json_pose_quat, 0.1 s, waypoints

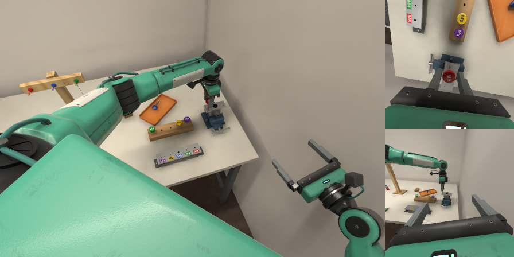R 505 -70 340, 60 78 -16, 79 -57 23, 110. L 716 302 164, 0 0 -100, 64 77 0, 39. Camera 119 37 854, 50 29 -81, 50 -86 0
{"right": {"position": [0.505, -0.070, 0.340], "rotation": [0.217, -0.639, -0.411, -0.612], "gripper": 0.110}, "left": {"position": [0.716, 0.302, 0.164], "rotation": [0.002, 0.340, 0.940, -0.002], "gripper": 0.039}}

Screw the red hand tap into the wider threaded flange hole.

{"left": {"rotation": [0.001, -0.100, 0.995, -0.002]}}
